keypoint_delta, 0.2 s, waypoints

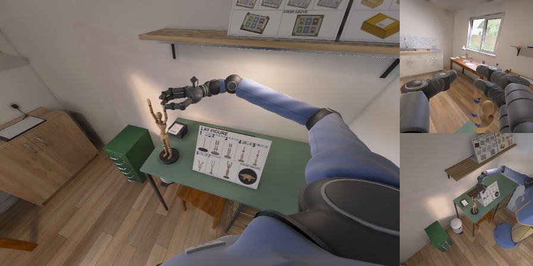R -151 316 529, -86 4 -51, -51 -5 86, 35, tips 0 -30 177, 15 28 178, -15 27 178. Base. Head -22 44. Camera 780, 0 69 72, 100 0 0

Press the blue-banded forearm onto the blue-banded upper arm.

R497499502503500495498503503t500500500i500501500m500503501 B500500500
